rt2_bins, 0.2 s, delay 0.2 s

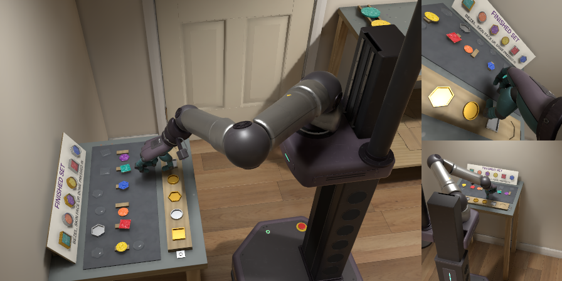R 523 -59 880, 0 -5 -100, 100 -3 0, 24, tips 16 20 107, 16 74 108, 6 43 74, -10 41 65, -22 39 59. Base. Camera 486 878 1917, -10 -71 -70, -99 15 -1

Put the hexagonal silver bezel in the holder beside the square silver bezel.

0 156 154 128 130 128 131 192 128 128 128 128 128 128 128 128 128 128 128 128 128 128 128 128 128 128
